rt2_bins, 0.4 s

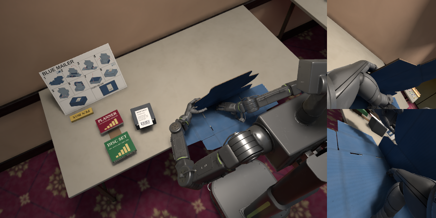R 390 5 758, 0 2 -100, 83 56 1, 81, tips 13 -31 89, 18 110 90, 4 112 90, -11 111 88, -26 105 69. L 450 142 907, -18 -98 3, -98 18 6, 50, tips 13 -8 104, 17 -71 105, 3 -71 105, -11 -71 103, -23 -72 92. Base. Camera -138 546 2112, 48 -15 -87, -43 -90 -9

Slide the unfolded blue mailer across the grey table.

0 128 128 128 128 128 128 0 128 128 128 128 128 128 128 127 128 128 128 128 128 128 128 118 129 123 128 111 128 96 128 128 128 128 128 128 128 128 128 129 128 127 128 128 129 128 128 128
